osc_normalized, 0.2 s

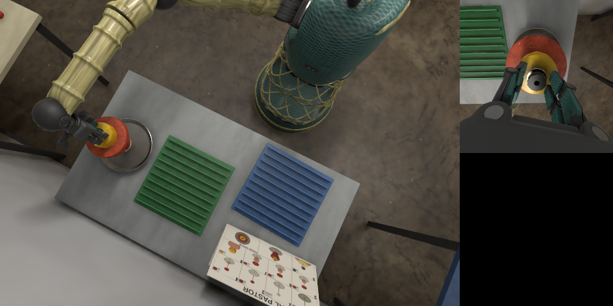R 895 -539 301, 0 0 -100, -24 -97 0, 45. Base. Camera 815 -28 1229, -11 -8 -99, -51 86 -1

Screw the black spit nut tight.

[0.000, 0.003, 0.000, -0.002, 0.001, 0.642, 0.19, 0.000, 0.000, 0.000]
